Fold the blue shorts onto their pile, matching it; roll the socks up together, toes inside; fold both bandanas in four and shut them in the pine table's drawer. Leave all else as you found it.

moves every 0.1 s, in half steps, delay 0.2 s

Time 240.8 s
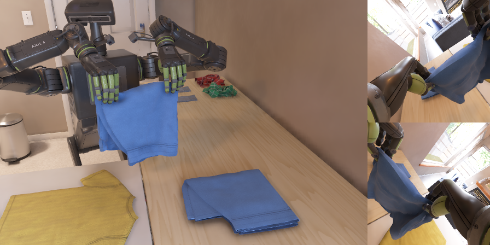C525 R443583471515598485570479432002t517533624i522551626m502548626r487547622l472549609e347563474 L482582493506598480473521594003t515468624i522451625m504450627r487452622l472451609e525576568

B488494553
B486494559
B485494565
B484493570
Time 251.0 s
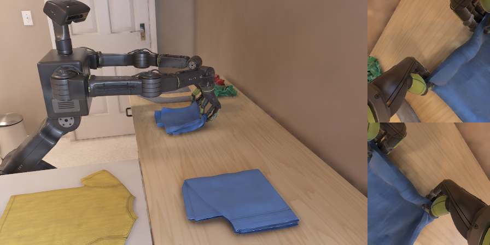C525 R517655596459589482581545537001t518533624i522551626m502548626r487547621l472549609e460595544 L508653639455589500411455501003t514468624i522451625m504450627r487452622l472451609e436598666

hold
L498496500
hold
hold
R498496500501500496500t502535484i497478489m503490494r500501500l500501500
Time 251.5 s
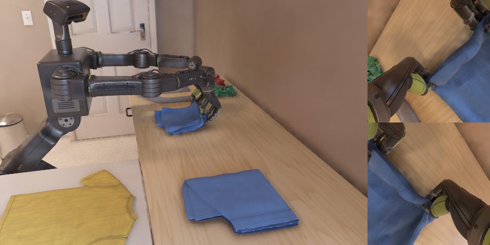C525 R517655595459589482581545536001t518533624i522551626m502548626r487547621l472549609e460595545 L508653639455589500411455500003t514468624i522451625m504450627r487452622l472451609e436598666

R500492500501500494500t499519493i499494497m501502498r499510502l498510502
R500488498501500494500t497492500i500518501m501523502r499526502l497525502
R500486500501502494500t497475501i500532500m500533501r498535501l500531500
R500480498504504491500t498471500i499529498m502530498r500525499l501524499e502484482 Le501500496
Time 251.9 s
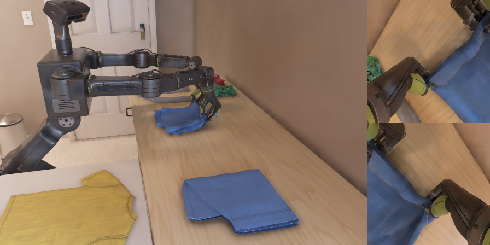C525 R518654596460590482582543537002t518534624i521552626m502550626r487550622l472552610e460595543 L508653639454589500411454500003t514468624i522451625m504450627r487452622l472451609e436598666

R501472496504504489500t499481500i499519498m502516498r502511498l501513498
R501460494505506487500t500494499i500506499r502504498l502506498
R502454492505506487500i500501500
R502454488505506485500t500501500
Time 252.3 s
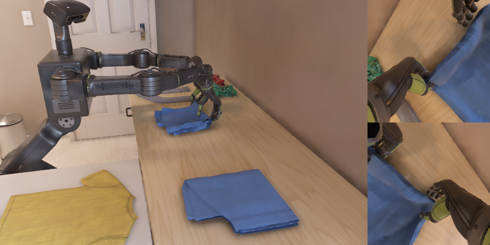C525 R519650595467593486586536535061t515508625i521585625m504584625r487583622l471584610e461591536 L508653639454589500411454500003t514468624i522451625m504450627r487452622l472451609e436598666

R499454485505508485500l500501500
R487454475505512485500
R473456462506514483500
R463462451506514483500
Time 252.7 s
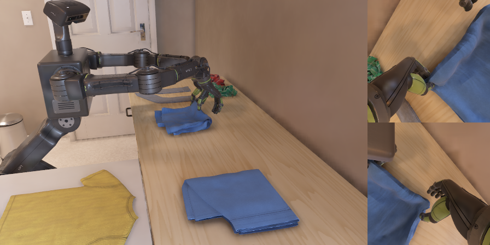C525 R520641593476597490591526532061t515509624i521585625m504585625r487585621l473587609e461587530 L508653639454589500411454500003t514468624i522451625m504450627r487452622l472451609e436598666

R457468450505512487500
R455474452502510488500
R458478455502508490500e478486438
R473486472501504494500
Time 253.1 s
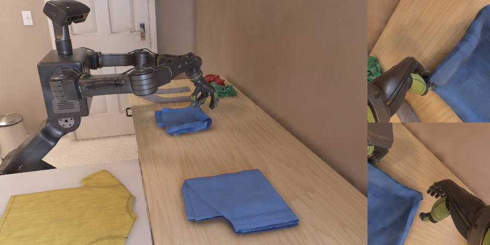C525 R514634584487599496596514524061t515509625i521585625m504585625r487585621l472587609e457583513 L508653639454589500411454500003t514468624i522451625m504450627r487452622l472451609e436598666

hold
hold
hold
hold
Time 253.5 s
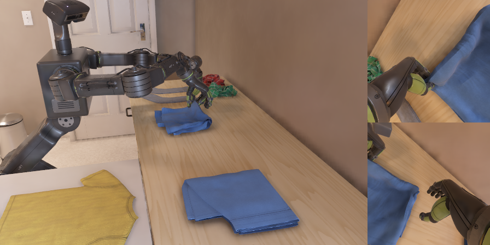C525 R509631578492600498598508521061t515509625i521585625m504585625r487585621l472587609e454581504 L508653639454589501411454500003t514468624i522451625m504450627r487452622l472451609e436598666

hold
hold
R498496502
hold
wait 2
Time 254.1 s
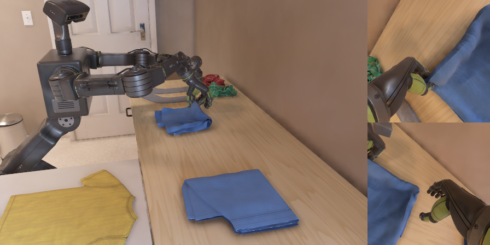C525 R509631578492600498597509521061t515509625i521585625m504585625r487585621l472587609e454581504 L508653639454589500411454500003t514468624i522451625m504450627r487452622l472451609e436598666

R511508515t500498500i500502500m500502500r500502500l500502500
R525518528
R530524535500502502500
R530524535r500501500
R528524532
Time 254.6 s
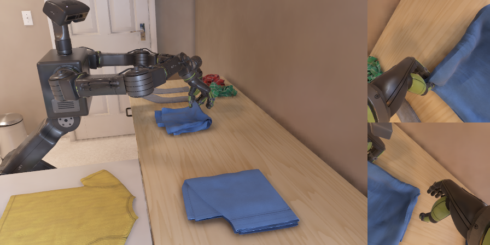C525 R511633581492600498597509521063t515508625i521586625m504586625r487586621l472589609e456582507 L508653639455589501411455500003t514468624i522451625m504450627r487452622l472451609e436598666

R527528528500500500500
R522532523
R518536520500500500500
R512532513500500500500
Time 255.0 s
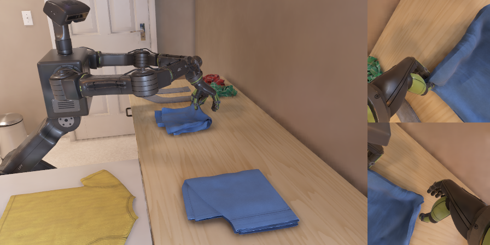C525 R518639588490599498597510520064t515507625i521587625m504587625r487587621l472589609e459585517 L508653639454589500411454500003t514468624i522451625m504450627r487452622l472451609e436598666

R507528508
R503526505500500500500e503510515
R504528503
R504528503500500502500
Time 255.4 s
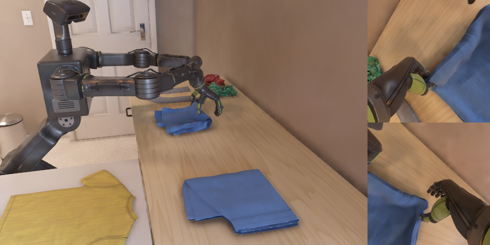C525 R521646591490599498597511520064t515507625i521587625m504587625r487587621l472589609e460590522 L508653639454589500411454500003t514468624i522451625m504450627r487452622l472451609e436598666

R502528502
R500528502
R500526500
R498516500
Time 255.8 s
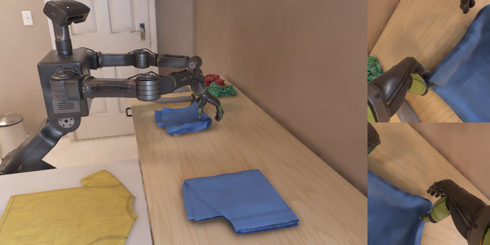C525 R522653592488599497597512520064t515507625i521587625m504587625r487587621l472589609e460592524 L508653639455589500411455500003t514468624i522451625m504450627r487452622l472451609e436598666

hold
hold
hold
hold
R498500500
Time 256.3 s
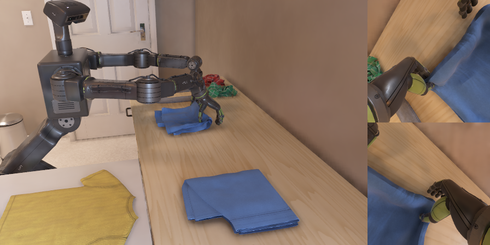C525 R522657592488599497597512520064t515507625i521587625m504587625r487587621l472589609e460594524 L508653639454589500411454500003t514468624i522451625m504450627r487452622l472451609e436598666

R498502500
R498506500
R496506501
R496506501
R496506499
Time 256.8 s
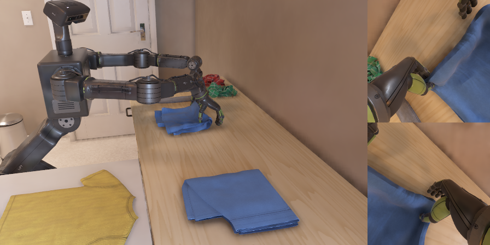C525 R522658592488599497597512520064t515507625i521587625m504587625r487587621l472589609e460595524 L508653639454589500411454500003t514468624i522451625m504450627r487452622l472451609e436598666

R496506499
R496506499
R498504500
R498504500
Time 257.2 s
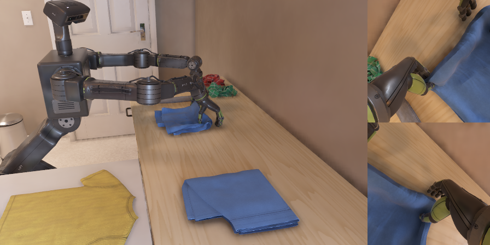C525 R522660592488599497597512520064t515507625i521587625m504587625r487587621l472589609e460596524 L508653639454589500411454500003t514468624i522451625m504450627r487452622l472451609e436598666

R496506499
R496508499
hold
hold
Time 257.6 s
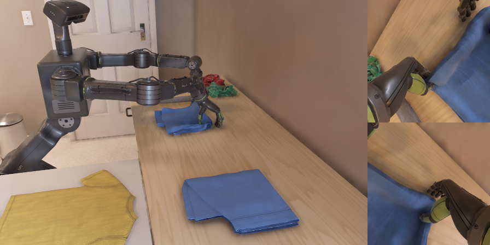C525 R522660592489599498597511520064t515507625i521587625m504586625r487587621l472589609e460597524 L508653639455589500411455500003t514468624i522451625m504450627r487452622l472451609e436598666

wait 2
Rt501500500
hold
Ri500500501m500501501
hold
Rm500502501 Lt505462483
L498496502498498498500t504471489i498512495m501505496r499494501l498494502
Rm500502500 L500494502499496494500t501497498i500488501m500482501r499483502l497480503
Ri500501500 L500492502500494490500t501521500i500470501m500470499r500469501l499468501
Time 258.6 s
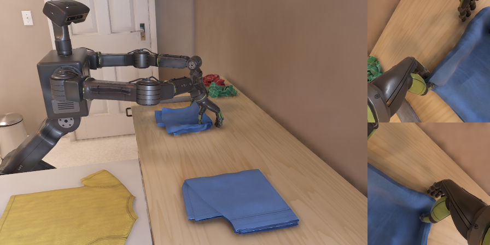C525 R522660592490599498597511520064t515507624i521586626m504586626r487587621l472589609e460597524 L508653639455589500411455500003t514468624i522451625m504450627r487452622l472451609e436598666

L500492502500494490500t500529501i500467499m500471499r500472500l501471499
Rm500502500 L501492504500494490500t500529500i498473497m500483498r502483498
Ri500501499 L502492502500494490500t500511499i499487498m500490498r501490498l503491498
L502494502501494486500t500501499i500497499m500495499r501494499
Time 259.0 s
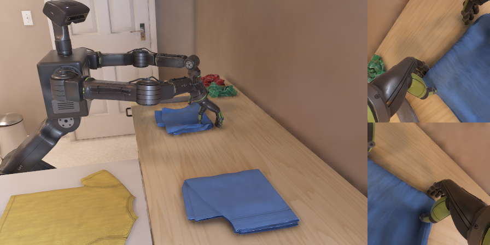C525 R522660592490599498597511520064t515507624i521586626m504587625r487587621l472589609e460597524 L508652640461592498408461497053t515488625i522420626m504420626r486421623l470417611e435598670

L502494502501492484500t500498500i500501501
L502496502501492484500r500498500e489496522
L502496502501492484500
Rt500499499 L502496502502492480500l500499500
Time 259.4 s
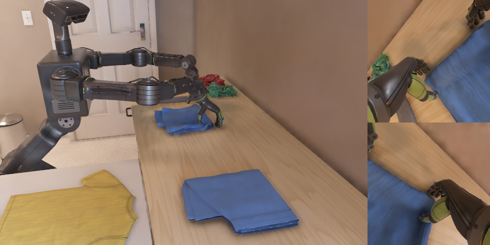C525 R522660592489599498597511520065t515507624i521586625m504587625r487587621l472589609e460597524 L509651640471596497405471491065t515493624i521413625m504414625r488414622l473412610e433598675

L500500502503490478500
Ri501501501 L498504500504490482500
Rm500501501 L498512500502492488500
L498516498501494494500
